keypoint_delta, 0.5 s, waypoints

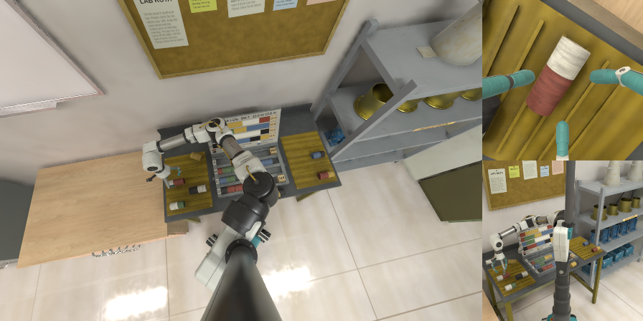R -430 1106 317, 0 100 0, -21 0 98, 71, tips 0 -42 199, 36 20 199, -36 21 199. Base. Head -57 68. Camera 1182, 0 93 37, 100 0 0

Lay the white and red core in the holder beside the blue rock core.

R501548500500500495500500506t500498500i502501500m498501500 B500500500
